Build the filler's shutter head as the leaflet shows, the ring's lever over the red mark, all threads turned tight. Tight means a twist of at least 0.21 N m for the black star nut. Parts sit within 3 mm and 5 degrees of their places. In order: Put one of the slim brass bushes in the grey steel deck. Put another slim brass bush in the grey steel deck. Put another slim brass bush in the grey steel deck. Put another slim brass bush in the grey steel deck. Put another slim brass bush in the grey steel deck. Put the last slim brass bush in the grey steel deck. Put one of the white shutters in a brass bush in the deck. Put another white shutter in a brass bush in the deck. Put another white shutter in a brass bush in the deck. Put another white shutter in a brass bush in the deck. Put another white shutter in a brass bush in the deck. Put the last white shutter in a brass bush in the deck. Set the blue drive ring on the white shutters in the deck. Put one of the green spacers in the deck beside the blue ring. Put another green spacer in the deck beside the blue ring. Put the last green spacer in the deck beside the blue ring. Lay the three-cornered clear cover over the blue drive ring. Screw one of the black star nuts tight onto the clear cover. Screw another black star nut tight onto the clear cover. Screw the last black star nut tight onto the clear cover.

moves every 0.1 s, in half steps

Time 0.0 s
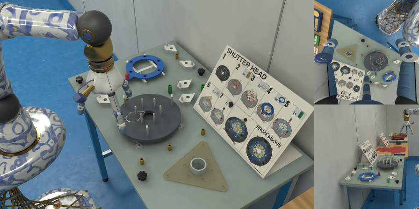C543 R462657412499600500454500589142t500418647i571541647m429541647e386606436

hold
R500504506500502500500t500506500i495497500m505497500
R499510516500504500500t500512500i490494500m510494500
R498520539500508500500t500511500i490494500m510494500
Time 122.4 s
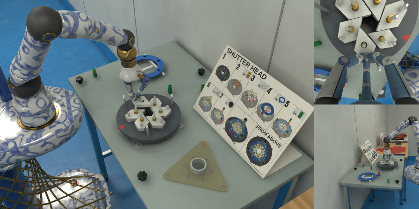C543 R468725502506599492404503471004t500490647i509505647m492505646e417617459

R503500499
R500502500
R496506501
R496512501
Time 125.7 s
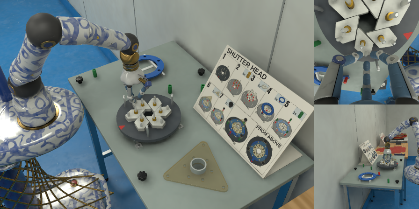C543 R467725501500600500403500474022t500481647i517509647m484510647e417619454

R499532502
R499526502
R500514500
hold
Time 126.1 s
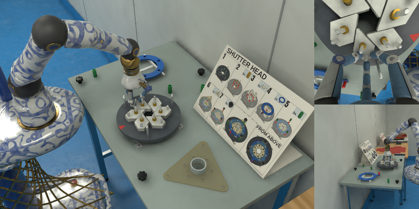C543 R467731501500600500403500474022t500481647i517509647m484510647e421621454

hold
Rt500503500i497499500m503498500
Rt500505500i495498500m505497500
Rt500505500i495497500m505497500
Rt500506500i495497500m505497500
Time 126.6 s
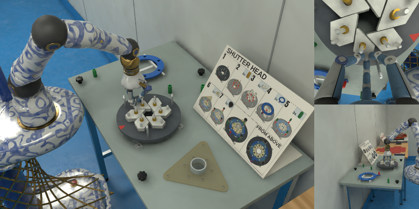C543 R467731501500600500403500474011t500486647i512507647m488507647e421621455

Rt500505500i495497500m505497500
Rt500506499i494497499m506497499
Rt500502499i497499498m503498498
Rt500506497i492496495m508495495
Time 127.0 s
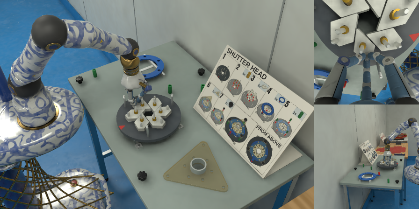C543 R467731501500600500403500474007t500489647i510506647m491506648e421621455

Rt500510495i488493492m513492492
Rt500512494i485492491m515491490
Rt500511494
hold
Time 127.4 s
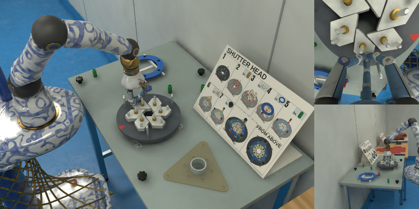C543 R467731501500600500403500474004t500490647i509505647m492506647e421621454

hold
R500500500500502500500i486492491
R502500501500504500500
hold
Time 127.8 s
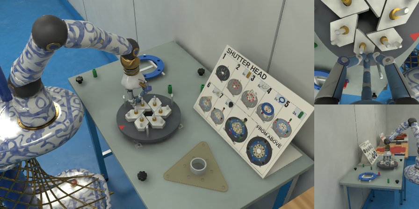C543 R468731501500600500403500476004t500490647i509505646m492506647e421621455

R499498502500502500500t500508496i490494494m510493494
R500498500500502500500t500503499i496498498m504498498
R500500500t500499500i501500500m499500500
Rt500499500i501501500m499501500
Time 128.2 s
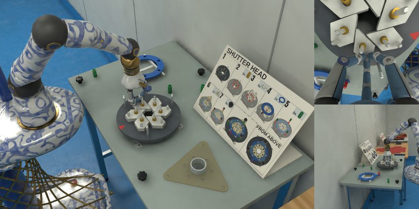C543 R468731501500600500403500477008t500488647i510506647m490506647e421621455

Rt500498500i501501500m499501500
Rt500498500i502501500m498501500
Rt500495499i505503499m495503499
Rt500494499m494503499
Ri504502500
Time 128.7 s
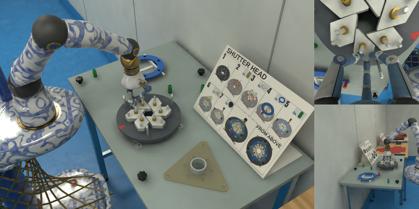C543 R468731501500600500403500477019t500482646i515508646m485509646e421621455

Rt500498500m497501500
hold
hold
R500484500
R499464502
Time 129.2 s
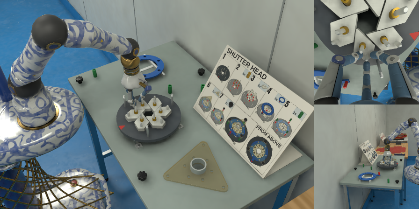C543 R468730501500600500403500477022t500481646i516509646m483510646e420620455

R499438508
R498424518500504500500t500497500i503502500m497501500
R497438543500516500500t500491500i508505500m493504500
R496462570497530501500t500486500i512507500m488507500
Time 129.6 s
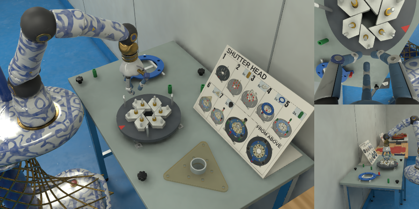C543 R467716506501600500402501482028t500477646i519511646m481511646e414615458

R494486597497540501500t500484500i515509500m485508500
R492502615498546499500t500483500i516509500m484509500
R492508621499546497500t500487500i513507500m488507500
R494510622501546498500e545522574
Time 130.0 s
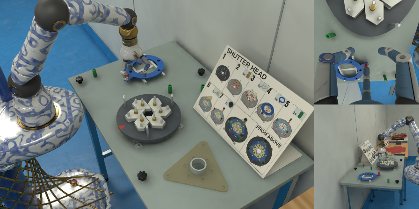C543 R466716529501600498401501513068t500457646i536521647m464521647e421616473

R492510621501548498500
R492510621501548498500i501501500
R492508623499548497500
R490510623499548497500
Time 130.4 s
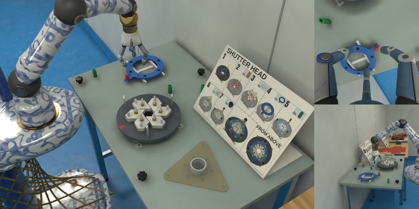C543 R465718555501600496412503547075t500454646i540523647m461523646e429622492

R490510621501546496500
R492510621501546496500
R493508618499546496500
R493510611499544496500
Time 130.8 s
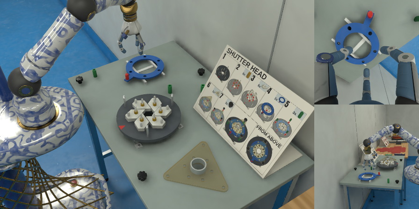C543 R463720580502600494433506574075t500454646i540523647m461523646e431632513

R493514594501540496500
R495522574501536496500
R499538550501522496500
R499550529
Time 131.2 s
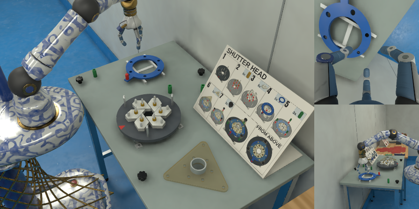C543 R462725597503600493453508588075t500454646i540523647m461523646e430643529

R500542513
R501526503
R500512500
R501504498
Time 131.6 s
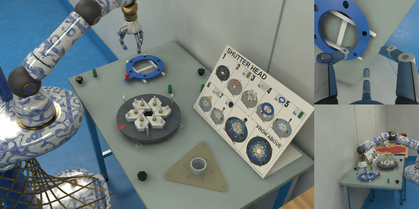C543 R462731599503600493453507588075t500454646i540523647m461523646e431647531

hold
hold
R500500500
hold
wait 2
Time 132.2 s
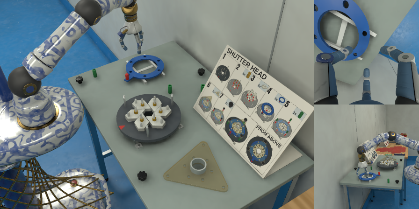C543 R462732598503600494453507588075t500454646i540523647m461523646e431646530

R501512498
R503526497e511514497
R505536497
R503538497
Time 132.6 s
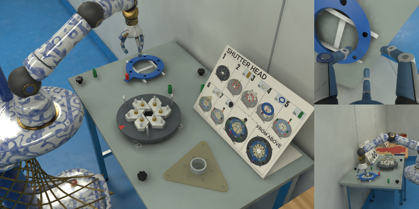C543 R463736598503600494453507588075t500454646i540523647m461523646e432649530

R501536496
R501532498
R501526498
R500518500
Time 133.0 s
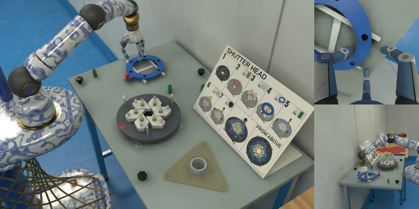C543 R463744598503600494453507588075t500454646i540523647m461523646e433652531

R500508500
R500504500
hold
hold
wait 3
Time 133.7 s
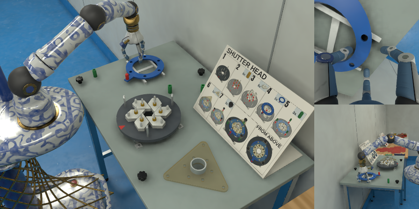C543 R463745598503600494453507588075t500454646i540523647m461523646e434652531

R501496498t500505500i496498500m504498500
hold
Rt500505500i496498500m504498500
Rt500505500i496498500m504497500
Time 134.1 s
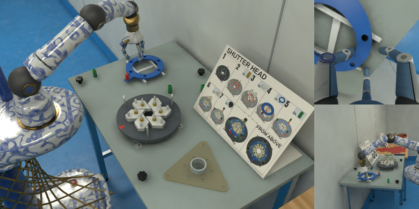C543 R463744597503600494453507588066t500460646i536521647m464521647e434652531

R500498500500502500500t500505500i496497500m504497500
R502498501t500505500i496497500m504497500
R501500503500502500500t500499500i496497500m504498500
Ri495498500m504498500
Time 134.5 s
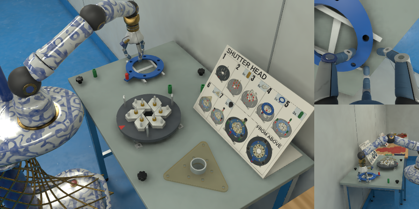C543 R464744598503600494454507589057t500462647i531518647m469518647e434652531

R500500500500502500500i495498500m504498500
Ri496498500m504498500
Ri496497500m504498500
R502500501500502500500i496497500m504498500
